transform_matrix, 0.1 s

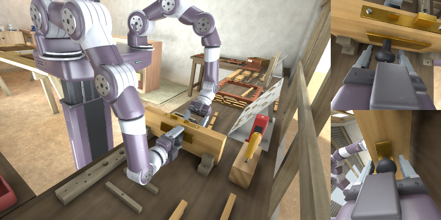R 406 26 100, 1 100 0, 0 0 -100, 72. L 407 138 89, -1 -71 -70, -100 1 0, 72. Base. Camera 655 -482 504, -48 75 -45, 82 56 7
right matrix: 1.000 0.002 0.011 0.406 -0.011 -0.001 1.000 0.026 0.002 -1.000 -0.001 0.100; gripper: 0.072
left matrix: -0.007 -1.000 -0.005 0.407 -0.701 0.008 -0.714 0.138 0.714 -0.001 -0.701 0.089; gripper: 0.072
base: 0.000 0.000 0.000

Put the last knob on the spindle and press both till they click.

right matrix: 1.000 0.001 0.011 0.407 -0.011 -0.002 1.000 0.026 0.001 -1.000 -0.002 0.100
left matrix: -0.005 -1.000 -0.004 0.407 -0.702 0.007 -0.712 0.138 0.712 -0.001 -0.702 0.089
